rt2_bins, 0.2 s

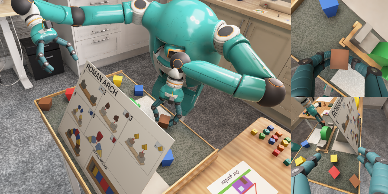R 612 -189 235, 0 72 -69, 100 0 0, 93, tips 0 -55 145, 12 54 147, -12 54 147. L 459 184 61, 30 6 -95, 37 -93 6, 35, tips 0 26 145, 12 -26 146, -12 -26 146. Base. Camera 995 424 648, -65 -41 -64, -58 81 8

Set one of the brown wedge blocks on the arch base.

0 128 128 128 128 128 128 67 128 128 128 128 128 128 128 128 128 130 127 138 99 143 146 215 128 128 128 128 128 128 128 128 128 128 128 128
